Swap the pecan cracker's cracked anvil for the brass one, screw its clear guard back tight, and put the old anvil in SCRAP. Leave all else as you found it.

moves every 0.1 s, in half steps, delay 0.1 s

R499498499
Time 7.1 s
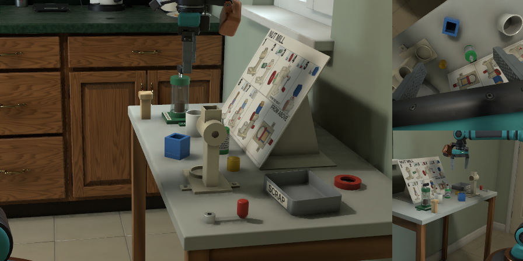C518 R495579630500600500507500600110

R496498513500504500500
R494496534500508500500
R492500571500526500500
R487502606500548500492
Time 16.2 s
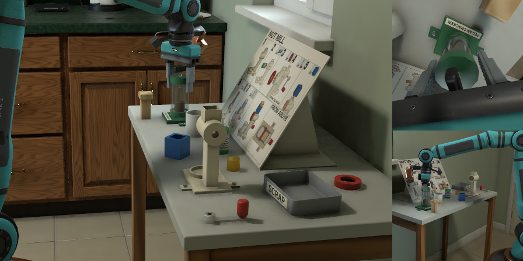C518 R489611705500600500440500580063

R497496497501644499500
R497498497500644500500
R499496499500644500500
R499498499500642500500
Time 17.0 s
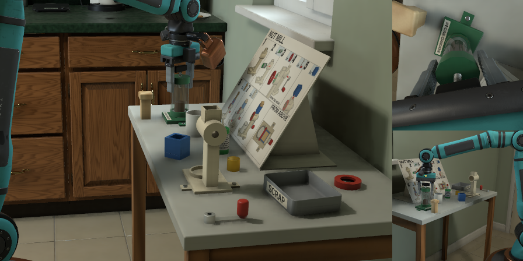C518 R489611704500600500576500565063

R499496499500644500500
R499496499500644500500
R499498499500622500500
R499498499500580500500
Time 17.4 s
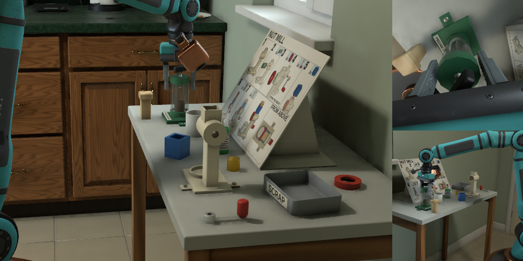C518 R489611705501600500598499480063

R497498497500538500483
hold
hold
R496496499
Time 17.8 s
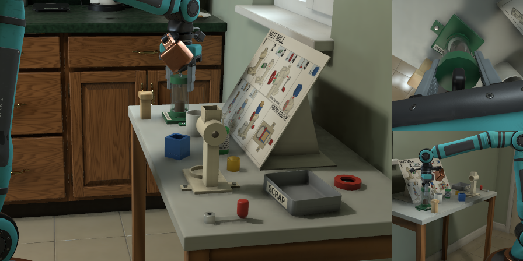C518 R489611704501600500590499456054

R496496499501478501500
R496496499501436501500
R496496499499396501500
R496496499499368501500
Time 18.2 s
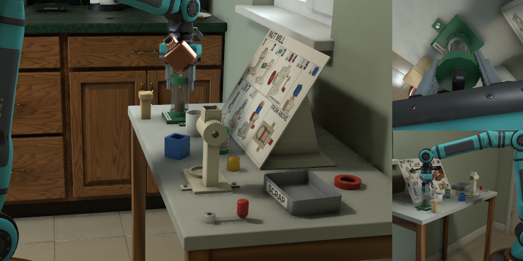C518 R489611704501600500596499472054

R496496499499358501500
R496496499499356501500
R496496499499356501500
R499496499499356501500
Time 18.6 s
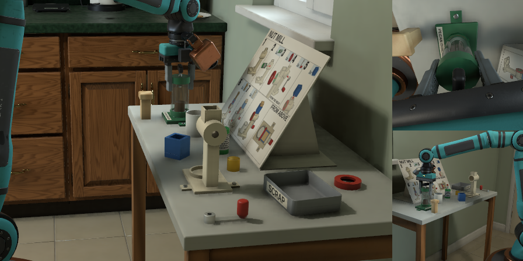C518 R489611704500600500583499555054

R499496499499354501500
R499496499499354501500
R499496499500354500500
R499496499500356500500
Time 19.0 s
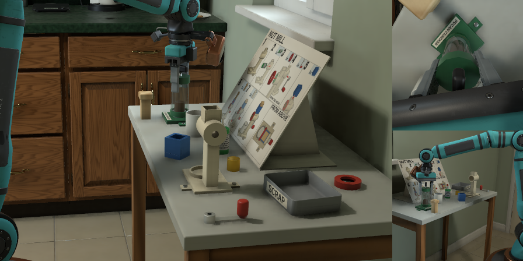C518 R489611704500600501527499596054

R497496500500356500500
R499496501499356499500
R499496501499356499500
R499496501499354499500
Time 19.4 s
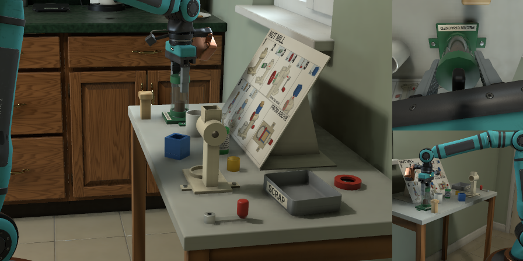C518 R489611704500600501450499586054

R499496501499354499500
R499496501499354499500
R499496501499356499500
R499496501500356500500
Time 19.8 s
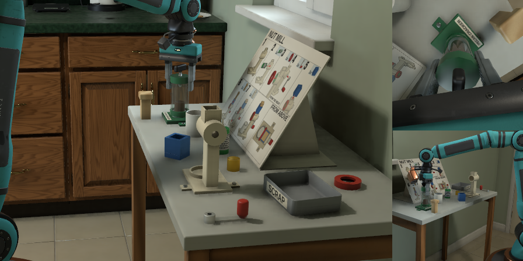C518 R489611704500600500401500513054

R499496501500356500500
R497496503501354499500
R497496503501354499500
R497496503501356499500
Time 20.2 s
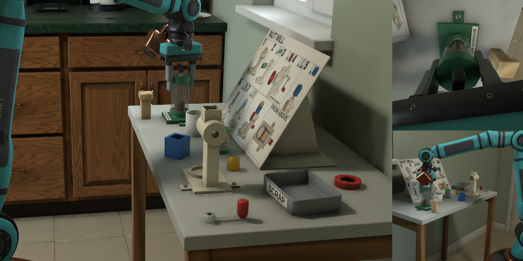C518 R489611704500600500422500438054

R496496501500356500500
R496496501500356500500
R496496501500354500500
R496496501500354500500
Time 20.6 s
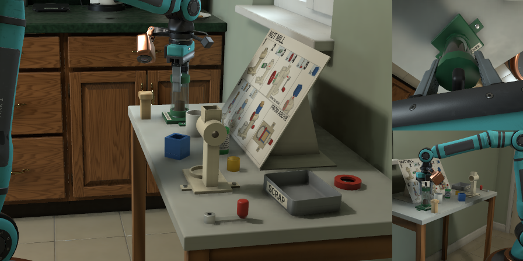C518 R489611704500600500490500400054

R496496501500358500500
R496496501500392500500
R494496500500436500500
hold
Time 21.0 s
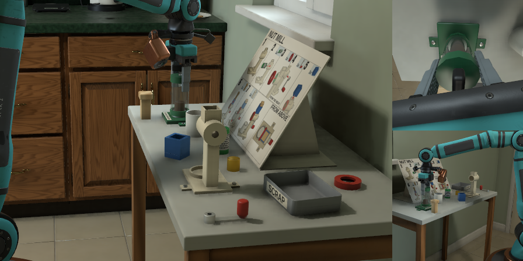C518 R489611704500600500552500415054

hold
hold
hold
R497498500500498500510
R497498500500498500509
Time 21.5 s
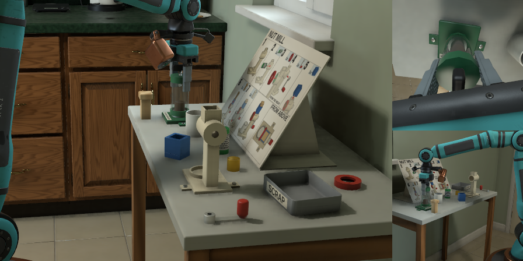C518 R489611704500600500555500417054

hold
R500498497500506500500
R500496497500544500500
R499496499500586500500
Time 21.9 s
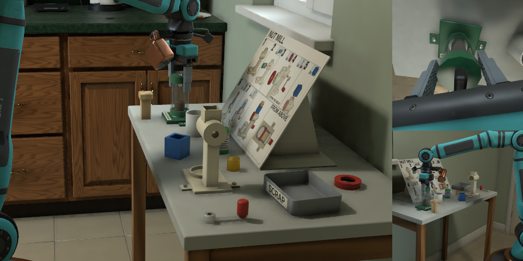C518 R489611705500600500555500417063

R496496499501620499500
R496496499501634499500
R496496499501638499500
R499496499501640501500
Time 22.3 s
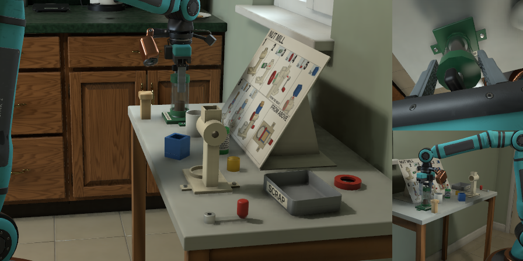C518 R489611705500600500503500400063

R499498499501640501500
R499498499501632501500
R499496499501596499500
R499496499501554499483
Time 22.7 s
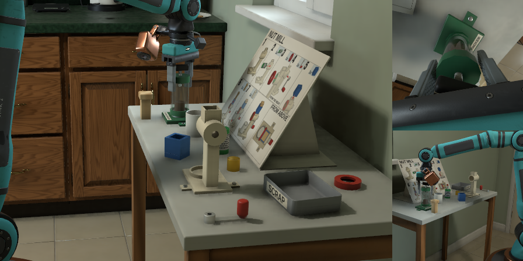C518 R489611705500600500426500433063

hold
hold
hold
R499498499500492500500
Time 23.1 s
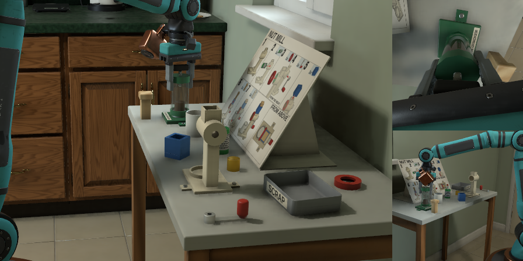C518 R489611704500600500417500445054

R499496499500452500500
R499496499500408500500
R499496499500372500500
R499494499500356500500
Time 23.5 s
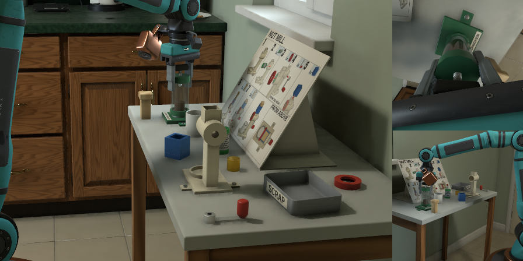C518 R489611704500600500436500423054

R500492500500352500500
R500490500500352500500
R500488500500370500500
R499486501500396500500
